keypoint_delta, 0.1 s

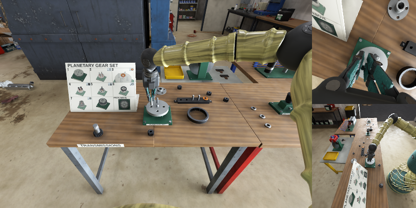R -29 459 621, -2 99 14, 99 0 14, 11. Base. Camera 1449, 0 64 77, 100 0 0

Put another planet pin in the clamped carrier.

R530492513487499502516499505 B500500500
